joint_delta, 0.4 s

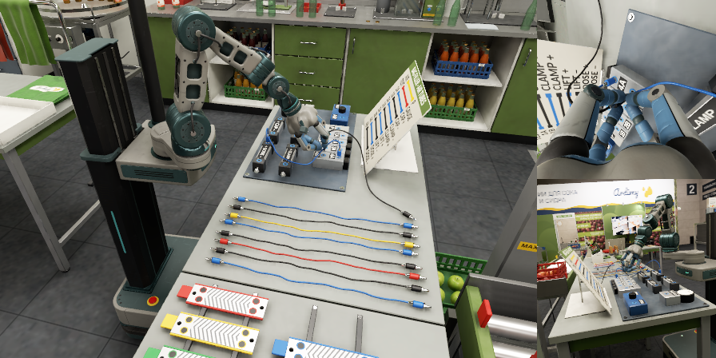R joints 46 -78 3 134 10 9 -123, 557 53 942, 56 15 -82, -74 53 -41, 8, tips 0 -16 156, 11 0 154, 0 11 154, -21 0 157. Torso joints 566. Base. Camera 572 -1043 1584, -14 80 -59, 99 17 -1

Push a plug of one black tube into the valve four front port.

R499503524511499466505492t500505498i498500499m500497499r511500495 B500500500
